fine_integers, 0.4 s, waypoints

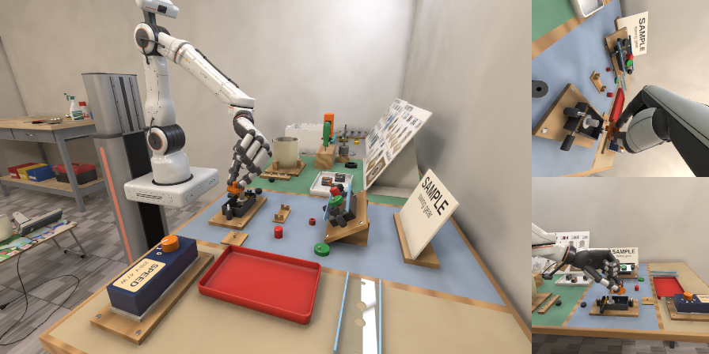R 490 -241 104, -24 -72 -65, 95 -32 1, 0, tips 20 53 177, 23 84 178, 9 62 98, -14 58 86, -31 57 78. Base. Camera 775 -805 340, -31 89 -34, 95 32 -3
48994,-24114,10406,20143,14372,-9196,0,2017,5330,17689,2256,8430,17790,907,6232,9761,-1373,5809,8647,-3066,5680,7826,0,0,0

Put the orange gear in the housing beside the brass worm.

48769,-23734,9275,20335,14335,-9306,0,2073,5774,17578,2286,8086,17689,851,6201,9798,-1382,5826,8620,-3031,5680,7825,-19,-22,1
